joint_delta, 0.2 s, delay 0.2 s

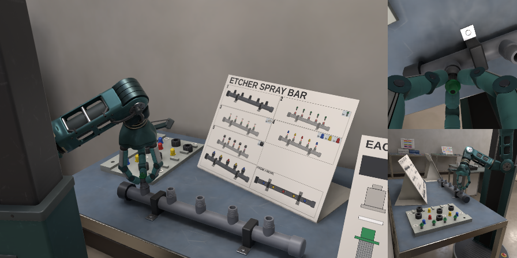R joints 63 -19 132 39 -98 115, 229 -140 91, 0 0 -100, -97 -22 0, 16, tips 0 -15 152, 14 8 152, -15 8 152. Torso joints 755. Base. Camera -610 -416 556, 92 15 -37, 14 -99 -6

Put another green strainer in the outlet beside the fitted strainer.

R363549515500462556509t500495501i504502501m497502501 B500500500
